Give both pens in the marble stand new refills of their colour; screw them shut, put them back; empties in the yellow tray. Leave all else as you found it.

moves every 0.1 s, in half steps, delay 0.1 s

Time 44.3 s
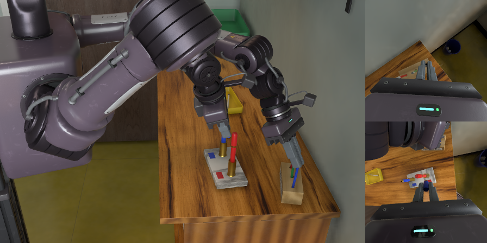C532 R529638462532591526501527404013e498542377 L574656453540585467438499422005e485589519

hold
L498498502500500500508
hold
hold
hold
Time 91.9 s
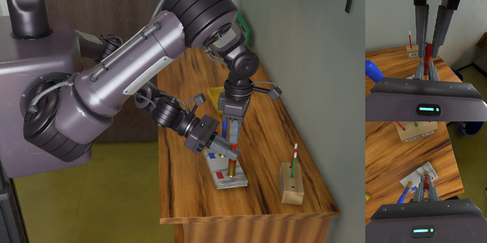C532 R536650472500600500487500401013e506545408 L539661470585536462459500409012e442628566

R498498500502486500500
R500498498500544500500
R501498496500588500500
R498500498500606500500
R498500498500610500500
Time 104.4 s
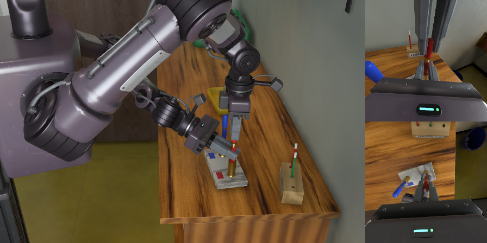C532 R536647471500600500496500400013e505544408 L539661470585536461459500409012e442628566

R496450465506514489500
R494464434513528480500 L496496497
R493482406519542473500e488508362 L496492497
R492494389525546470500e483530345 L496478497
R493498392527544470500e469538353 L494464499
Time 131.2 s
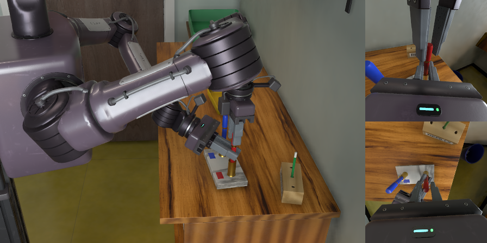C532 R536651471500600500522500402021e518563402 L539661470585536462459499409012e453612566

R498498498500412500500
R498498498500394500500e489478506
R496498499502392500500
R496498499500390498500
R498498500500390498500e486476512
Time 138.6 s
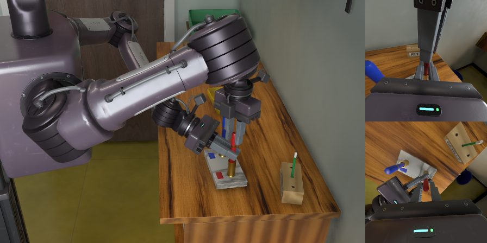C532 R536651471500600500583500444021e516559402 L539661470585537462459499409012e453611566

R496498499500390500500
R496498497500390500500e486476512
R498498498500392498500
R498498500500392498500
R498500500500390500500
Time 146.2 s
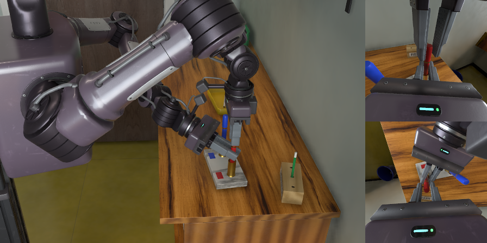C532 R536651471500600500487500599021e510550405 L539661470585537462459499409012e453611566

R498500500500394500500e503504505
R498498500500394500500
R498500498500394500479e501502504
R498498498500394500500e504506501
R498500498500402500500e504504503
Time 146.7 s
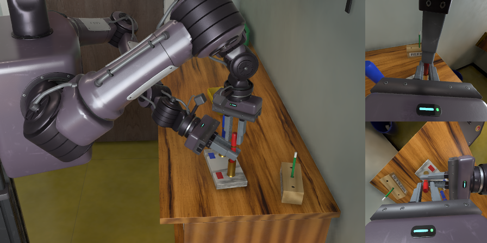C532 R536651471500600500405500532021e511550405 L539661470585537462459499409012e453611566

R498498500500438500500
hold
hold
hold
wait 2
R498498500502544500500
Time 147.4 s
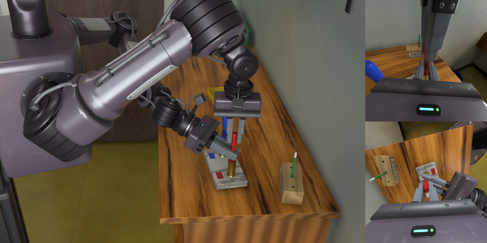C532 R536651471500600499400500505013e510550406 L539661470585536461459499409012e453611566

R498498500502590500500
R498500498500604500500
R498500498500604500500
R498498500500606500500
R498498500500608500500e513522496
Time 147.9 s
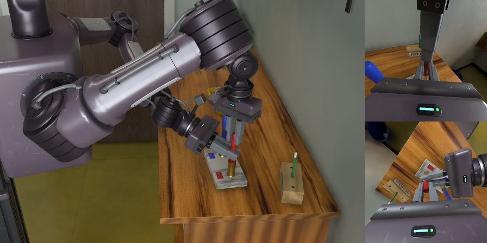C532 R536651471500600500429500571013e514555403 L539661470585537462459499409012e453611566

R498498500502606500500
R498498498500606500500
R498498498500606500500e506512501
R498498498500606498500e500500502
R498498498500606498500e497496504
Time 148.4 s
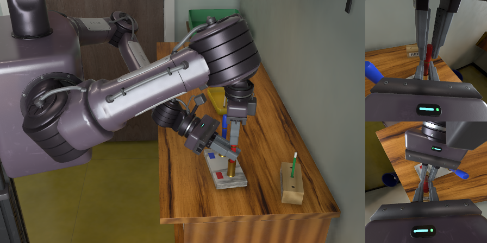C532 R536651471499600500523500597013e517561402 L539661470585537462459500409012e453611566

R498498498500606500500e499500504
R498498498500606500500e504506503
R498498498500606500500e501502504
R498498498500610500500e501502504
R498498498500610500500e499500506
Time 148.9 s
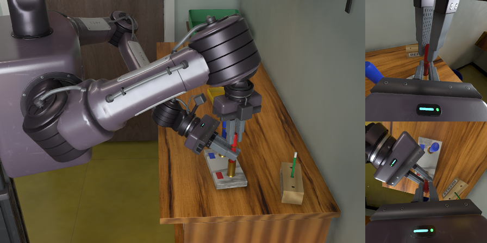C532 R536651471500600500597500524013e517560402 L539661470584536460458500409012e453611567

R498498498500610500500e501502506
R496498497500608500500e499500506
R496500497500608500500
R498498500500610500500e510518502
R498498500500610500500e504506503
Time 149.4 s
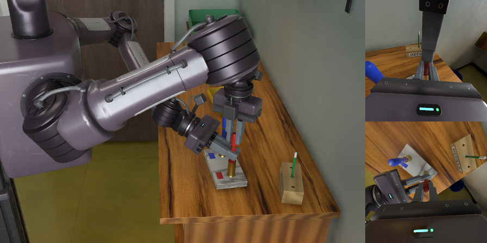C532 R536651471500600500578500438014e517561401 L539661470584536461458499409011e453611567

R498500498500602500500e499500504
R498498498500564500500
R498498498500524500500
hold
hold
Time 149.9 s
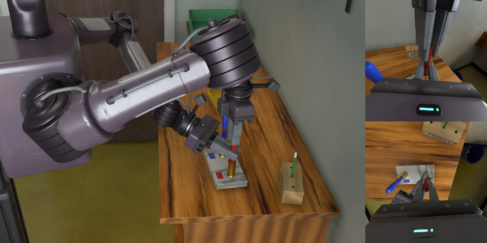C532 R536651471500600500522500402013e518562401 L539661470584537461458499409011e453611567

R498498498500502500513 L498498500500498498517
hold
hold
L498498500500498500500
hold
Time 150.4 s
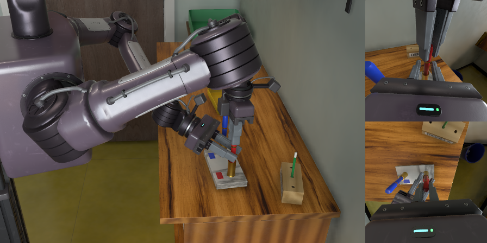C532 R536651471500600500521500402019e518562401 L539661470585536461459500409028e453611566

hold
hold
hold
hold
hold
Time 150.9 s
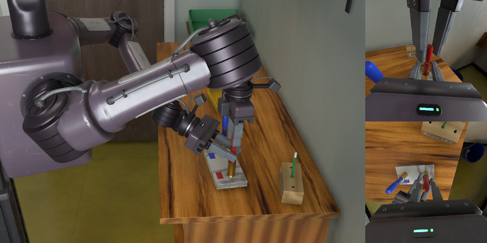C532 R536651471500600500521500402026e518562401 L539661470585536462459500409028e453611566

R498486500 L487498504
R498468498 L474494510
R495448491503496496500 L454490519
R493438479508492489524e478462460 L441486525501500504522
R488444451513484480500e471464414 L437482526506500511500
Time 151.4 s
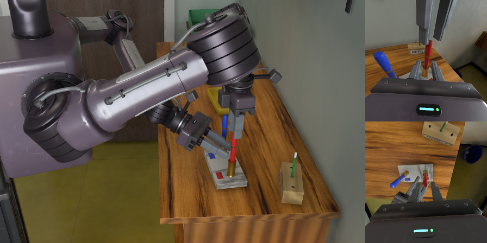C532 R536643470502600501523501403026e516559399 L532660473584537461459499409028e448611569

R484456426519476471500e468488371 L442480523508500515500
R484466414524472463500e460512348 L457484513508500515500
R483472416522472463500 L474490508508498513500
R484482435517478470500 L489494504
R488490460509486481500
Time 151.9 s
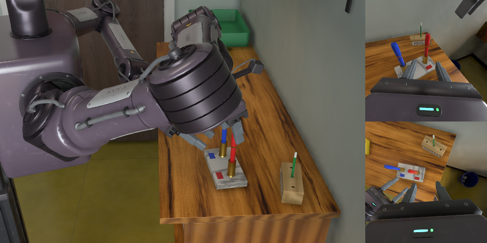C532 R531632449531592525547509412050e503560359 L520656478579550465459500409050e439603575

R495494483504494490500
hold
hold
hold
hold
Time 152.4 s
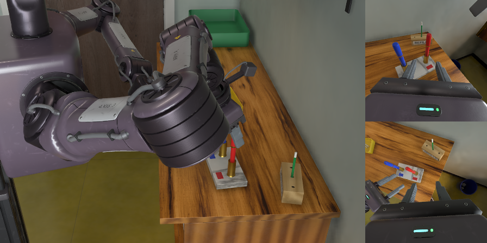C532 R531632447534590528550508414050e501563355 L520656479579550465460500409050e439603575

hold
hold
hold
hold
hold
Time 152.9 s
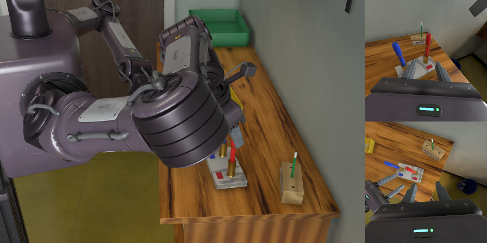C532 R531632447534590528550508414050e501563355 L520656478579550465459500409050e439603575

hold
hold
hold
hold
hold
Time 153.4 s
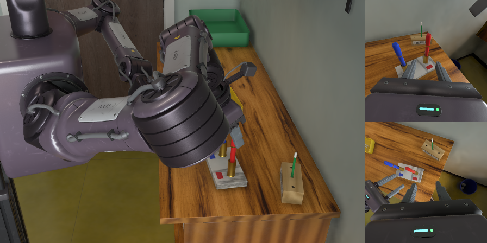C532 R531632447534590528550508414050e501563355 L520656478579550465459500409050e439603575

done
